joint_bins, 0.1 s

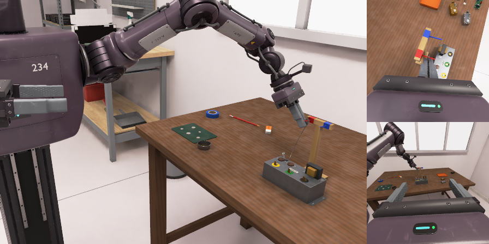R joints 28 26 5 144 -74 1 -99, 367 -4 377, 29 95 -7, 95 -29 10, 110. L joints 129 29 107 81 65 4 -13, 433 692 182, 57 13 -81, 19 -98 -3, 2. Torso joints 682. Camera 916 -171 555, -72 58 -38, 63 78 2

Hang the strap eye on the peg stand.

128 128 128 128 128 128 128 255 128 128 128 128 128 128 128 38 128
